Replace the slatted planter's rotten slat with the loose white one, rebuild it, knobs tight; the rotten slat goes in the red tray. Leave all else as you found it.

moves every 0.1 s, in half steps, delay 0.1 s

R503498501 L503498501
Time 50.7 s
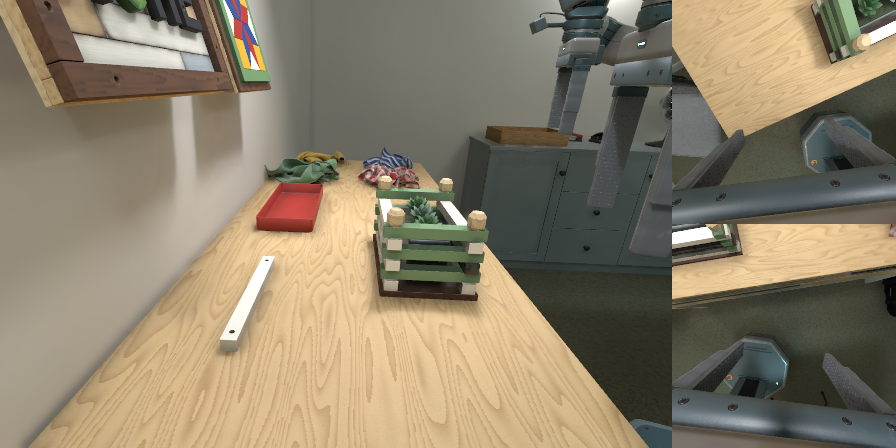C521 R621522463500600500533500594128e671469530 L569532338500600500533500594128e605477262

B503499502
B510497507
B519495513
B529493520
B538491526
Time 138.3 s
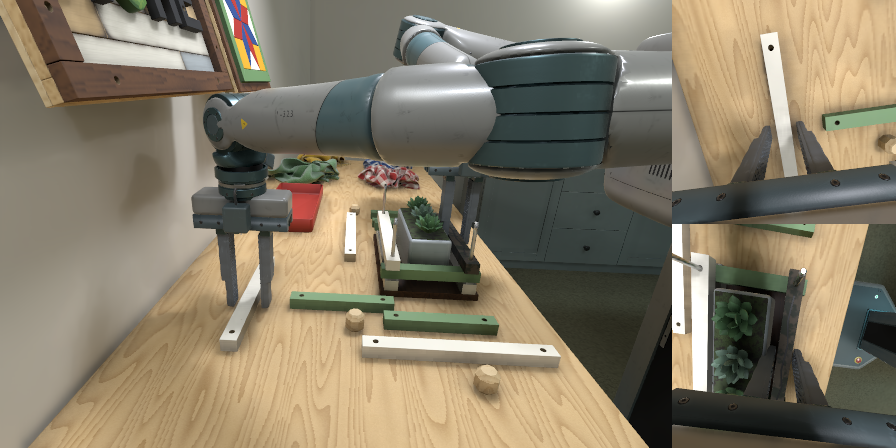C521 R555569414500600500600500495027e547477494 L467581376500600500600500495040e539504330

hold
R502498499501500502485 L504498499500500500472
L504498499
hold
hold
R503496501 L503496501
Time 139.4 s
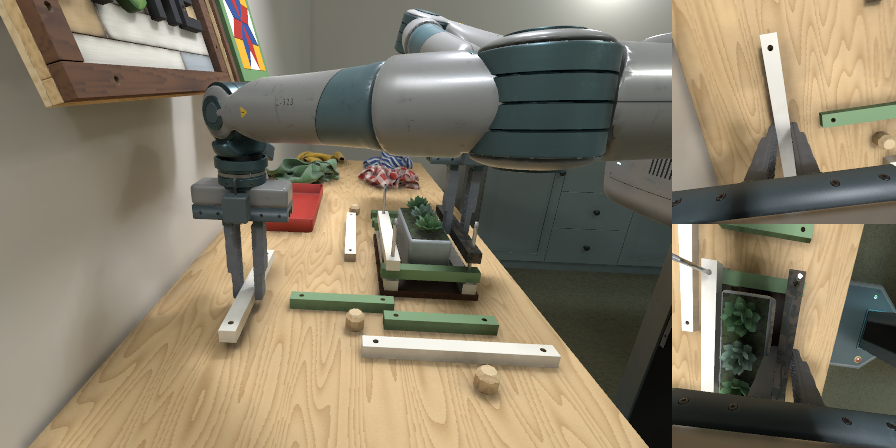C521 R555563414499600500600501495021e548474494 L467576376500600500600500495021e539502330

R503444501 L503446501
R502444499 L503456501
R502444499 L504464501
R502446499 L504478499
R501450502e513470507 L504488499
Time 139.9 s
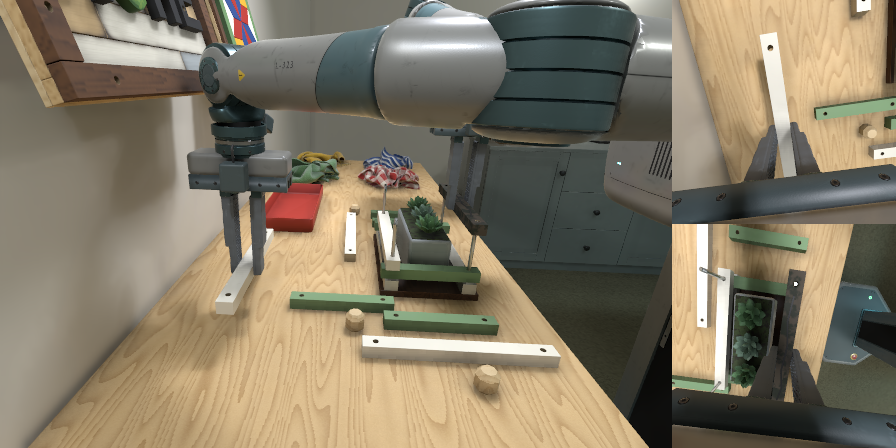C521 R555551414499600500600501495021e551467496 L467567376500600500600500495021e539497330

R503466501
hold
L503498501
hold
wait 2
R478488524
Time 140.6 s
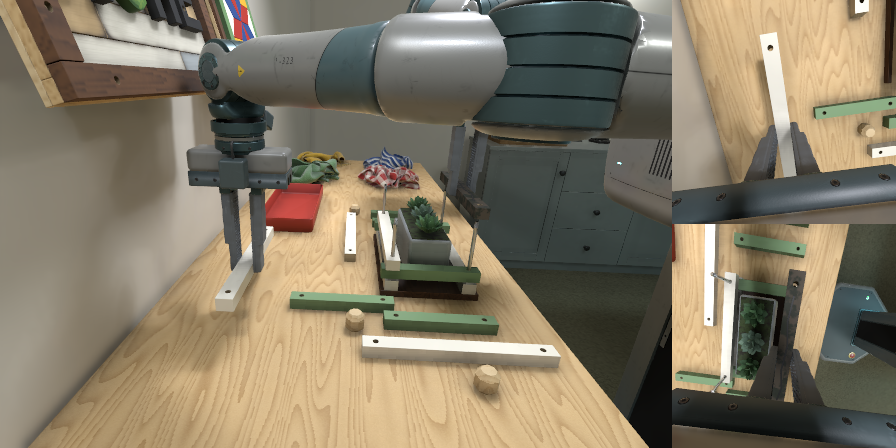C521 R555546414500600500600500495021e552462496 L467566376500600500600500495021e539497330

R451478551
R425476576
R413484590500502500500 L503492501
R408490594 L507468502e500480506
R406494594 L514438504
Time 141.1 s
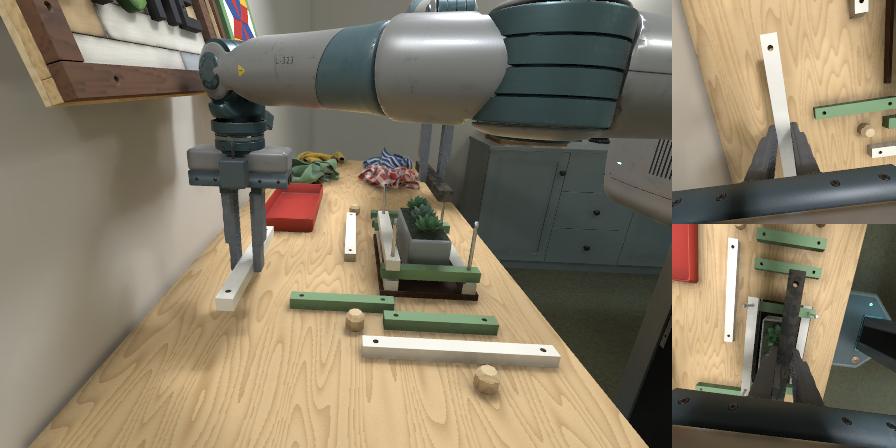C521 R542543426500600500600500495021e555464507 L467566376500600500600500495021e539497330

R406496594 L530412509
R408498595 L549404516
R406498596e517522543 L570412524
R406498594e514520533 L587426532499500498500
R406498594e510518524 L599444534e513464469
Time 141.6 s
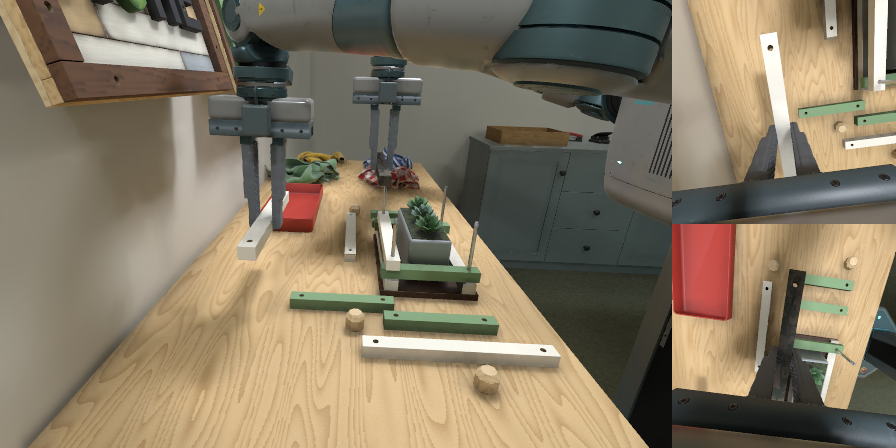C521 R521542446500600500600500495021e560470521 L476548380499600500600501495021e541487325

R406498594 L606458538e514468471
R406500594 L612472538
R406504594 L615482540
R405512592 L615490540
R406522590 L616494542
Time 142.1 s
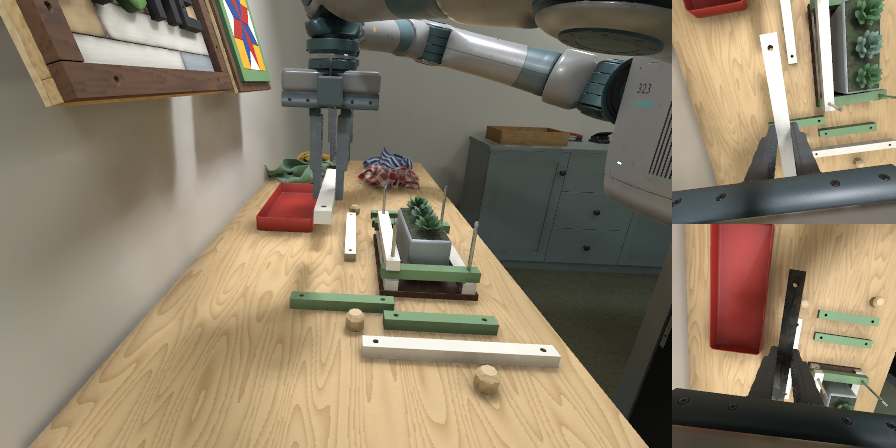C521 R500543467501600500600499495021e562474526 L499541388499600500600501495021e544480317

R410538587 L614496542e503490497
R416554580 L616498542e501488504
R429576568 L616498542e499488511
R443594553 L616500542e497492516
R463598535 L616502542e494494523
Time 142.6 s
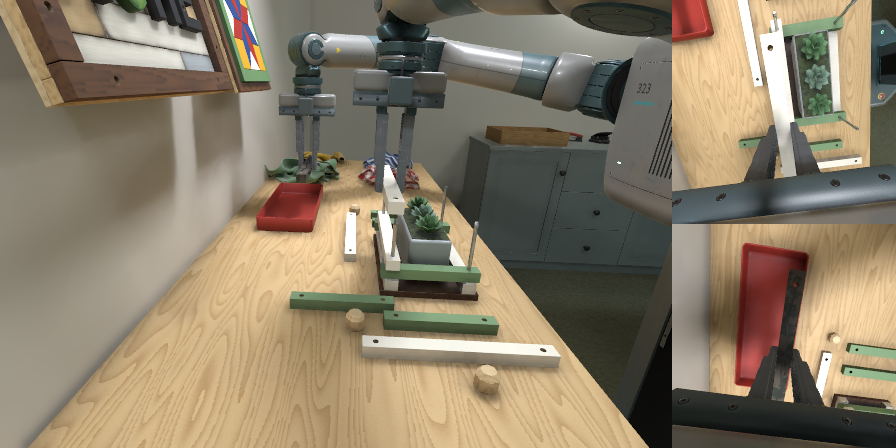C521 R481554485501600500600499495021e558482523 L523541398499600500600501495021e545477315

R480586517 L616502542e494492527
R493554504 L616504542e493490531
R500524500 L613506540
L599510536
L580514528
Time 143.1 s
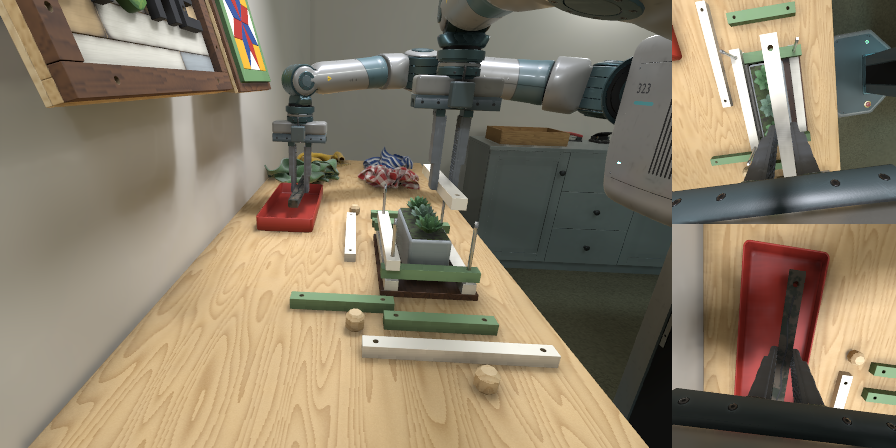C521 R477568488500600500600500495021e556491522 L547542407499600500600501495021e544474321

R501498497 L549512516
hold
hold
hold
hold
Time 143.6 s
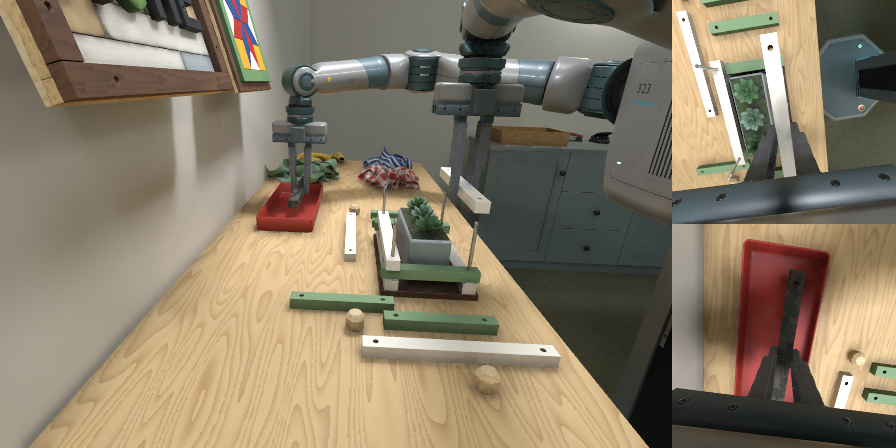C521 R477568488500600500600500495021e556491522 L554544410500600500600500495021e543474326

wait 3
R501496497
hold
hold
R501516497 L504510499
R499538498500498500500 L504522499
R499552498 L504528499
R501552497 L502526499
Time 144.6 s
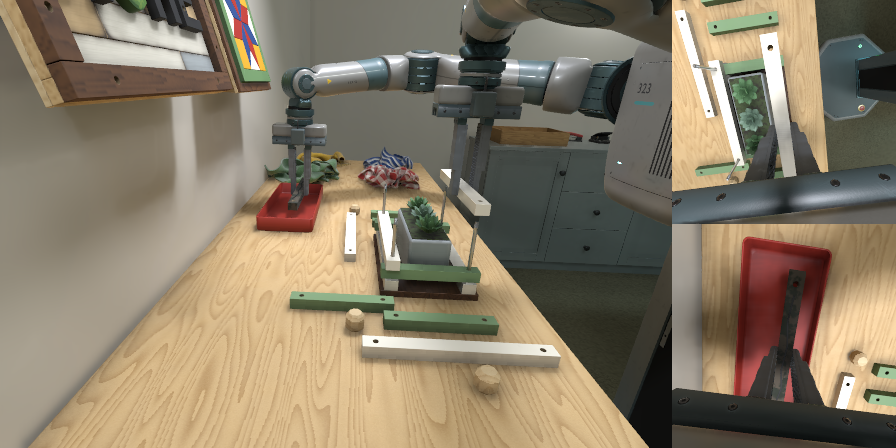C521 R477571488500600500600500495021e555493521 L555545410500600500600500495021e543475326

R501542497 L502522499
R504528499 L504520499
R504514499 L503514501
R502504499 L503506503
L501500497
